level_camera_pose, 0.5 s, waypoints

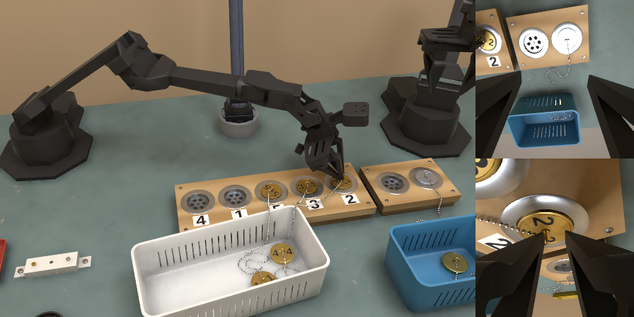R 214 610 677, 55 83 -13, 25 -1 97, 16. L 379 411 682, -3 100 -2, 100 3 -2, 52. Camera 667, 0 64 76, 100 0 0
R553652419555583487525499597016 L595603420497600498600503498052

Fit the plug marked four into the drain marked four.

R531634419540591491524499597016 L571611406497600501591504459016
